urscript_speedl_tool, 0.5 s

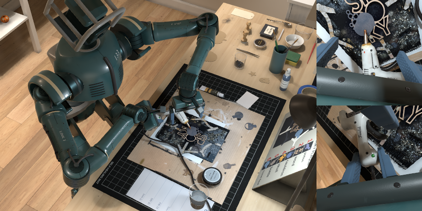R -6 1271 1083, 43 72 54, 38 40 -83, 32. L 109 1265 1073, 1 100 2, -96 1 -28, 110. Base. Camera 1345, 0 74 67, 100 0 0

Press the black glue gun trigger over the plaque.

speedl(in_tool([-0.003, 0.004, 0.005, 0.00, 0.00, 0.00]), a=5) # right
rq_move(255) # right
speedl(in_tool([-0.027, 0.010, 0.054, -0.01, 0.01, 0.00]), a=5) # left
rq_move(0) # left
set_base([0.000, 0.000, 0.000])
